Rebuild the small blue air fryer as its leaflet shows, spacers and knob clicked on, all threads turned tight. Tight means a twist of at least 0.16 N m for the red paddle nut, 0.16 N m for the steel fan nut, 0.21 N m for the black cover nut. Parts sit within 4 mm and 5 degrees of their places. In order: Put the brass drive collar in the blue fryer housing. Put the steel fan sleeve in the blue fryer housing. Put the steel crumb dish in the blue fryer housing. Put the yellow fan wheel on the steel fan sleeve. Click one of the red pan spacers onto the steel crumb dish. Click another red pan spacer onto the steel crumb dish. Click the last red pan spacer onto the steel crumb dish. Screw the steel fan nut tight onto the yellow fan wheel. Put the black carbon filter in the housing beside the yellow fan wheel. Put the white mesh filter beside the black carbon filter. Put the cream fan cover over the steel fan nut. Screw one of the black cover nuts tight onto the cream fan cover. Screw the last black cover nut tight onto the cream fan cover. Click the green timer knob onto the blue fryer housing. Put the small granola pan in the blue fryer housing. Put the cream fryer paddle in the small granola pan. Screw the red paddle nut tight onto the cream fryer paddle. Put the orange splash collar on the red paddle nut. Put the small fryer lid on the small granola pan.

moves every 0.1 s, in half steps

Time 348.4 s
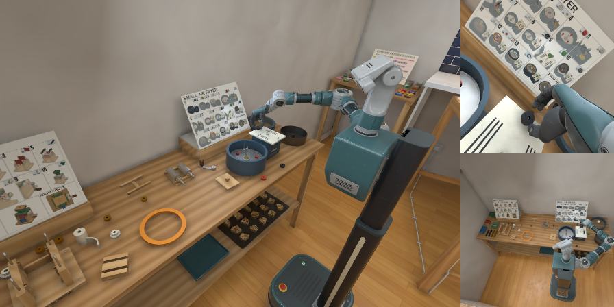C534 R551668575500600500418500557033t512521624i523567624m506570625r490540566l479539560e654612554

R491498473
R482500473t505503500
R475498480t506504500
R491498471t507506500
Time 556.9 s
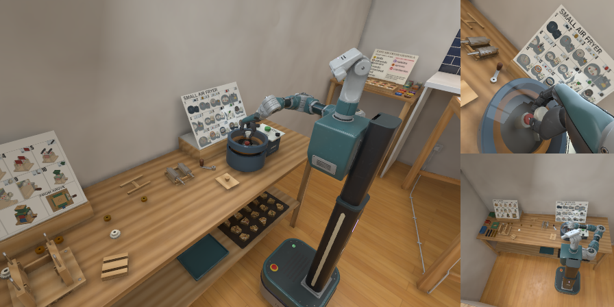C534 R534660530502600499417502556015t514532623i523558624m507565625r490543556l478542550e610627575

R497500497502500495500
R495506498503500490500
R495506498503500490500
R497504499501500491500
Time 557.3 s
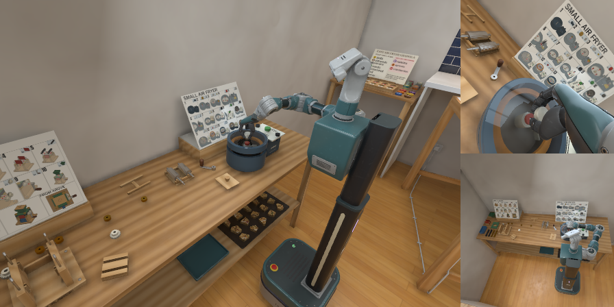C534 R533662531507600500418506556015t514532623i523558624m507565625r490543556l478542550e608627574

R499500498
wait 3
Rt498522492i500501500
hold
R498498496
hold
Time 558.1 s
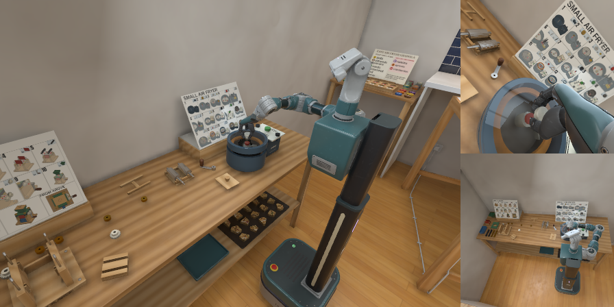C534 R533662531509600500418507556015t514532623i523559624m507566625r490543556l478542550e608627574

hold
R501496497
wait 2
R503494497t499521491i500499500m499485494
R503496497
R501500497
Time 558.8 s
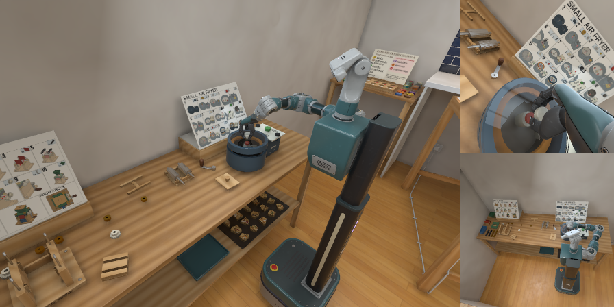C534 R533662531509600500418507556015t515533623i523559624m506566625r490543556l478542550e608627574

R501506497
R499508498
R499506498
R497506499
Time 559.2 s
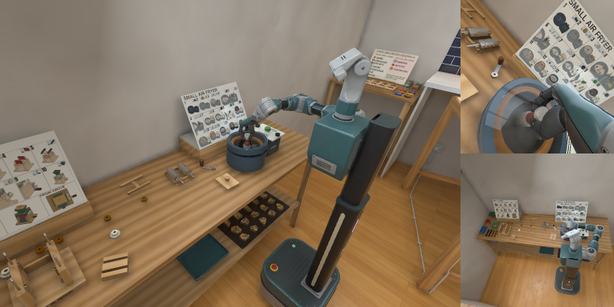C534 R533664531509600500418507556015t515533623i523559624m506566625r490543556l478542550e608628574

R497504499
R497502499
R499498498503500501500
R502498495503500503500
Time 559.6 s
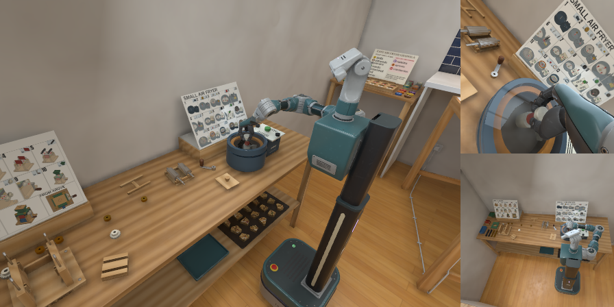C534 R533666531509600500418507556015t515532623i523559624m506566625r490543556l478542550e608629574

R502500495504500505500
R502500495
R504500494503500503500
R504500494503500503500
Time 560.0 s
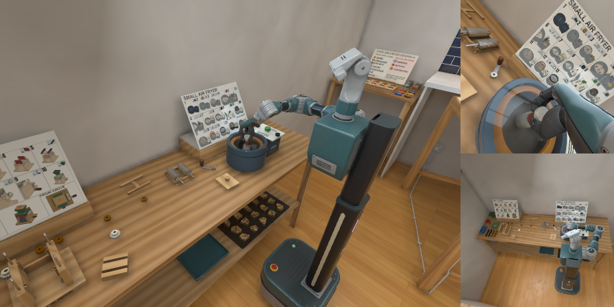C534 R533666531506600502418503557015t515532623i523559624m506566625r490543556l478542550e609630574

R503500497
hold
R501498497
hold
hold
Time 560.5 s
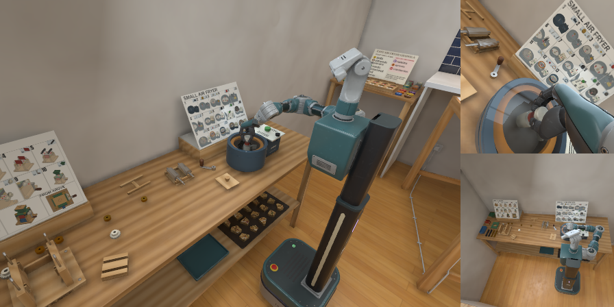C534 R534667531505600503418502557015t515532623i523558623m506566625r490543556l478542550e609630574

R500500496t499511496m500492497
Rt499500500m500499500
Rt500499500i500501500m500501500
Rt500498500i500502500m500502500
Rt500498500i500503500m500503500
Rt500497500i500504500m500503500
Rt500489501i500514502m500510501r500498503l500499503
Rt500480501i501523502m500518501r500497504
